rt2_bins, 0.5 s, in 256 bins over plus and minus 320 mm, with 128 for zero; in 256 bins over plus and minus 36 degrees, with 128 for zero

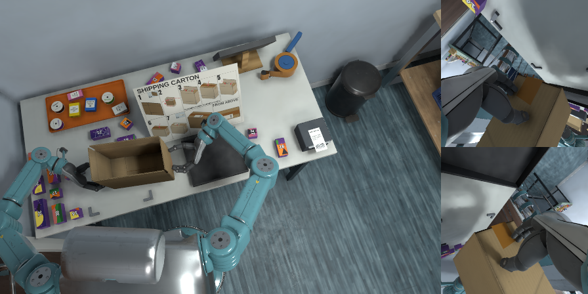R 422 -120 976, -1 100 0, -87 -1 -50, 52, tips 15 13 124, 21 80 125, 4 81 125. L 419 155 976, 1 -100 -1, 87 1 50, 53, tips 15 -12 125, 21 -80 126, 4 -81 125. Base. Camera 50 -244 2226, 29 -5 -96, -20 -98 -1

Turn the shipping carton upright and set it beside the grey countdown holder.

0 129 125 120 128 132 127 122 128 128 128 128 128 128 128 128 128 129 125 120 129 132 126 119 128 128 128 128 128 128 128 128 128 128 128 128
